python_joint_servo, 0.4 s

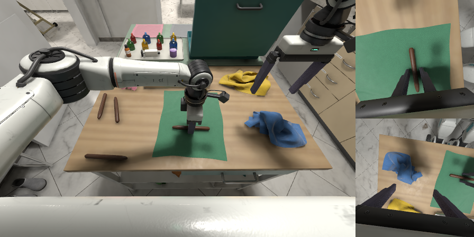R joints 98 57 -88 91 -86 98 -145, 491 -337 996, 0 0 -100, 0 100 0, 128. L joints 84 2 -99 81 -94 80 -13, 433 -56 840, 0 0 -100, -100 5 0, 35. Torso joints 359. Base. Head 0 55. Camera 142 0 1317, 57 0 -82, 0 -100 0
right.servo_j([1.704, 0.990, -1.533, 1.587, -1.495, 1.718, -2.538])
right.gripper.move(0.128)
left.servo_j([1.473, 0.034, -1.722, 1.408, -1.646, 1.399, -0.235])
left.gripper.move(0.035)
torso.move(0.359)
base.move(0.000, 0.000, 0.000)
head.move(-0.001, 0.962)

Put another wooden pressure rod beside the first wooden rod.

left.servo_j([1.497, 0.039, -1.704, 1.421, -1.627, 1.422, -0.232])
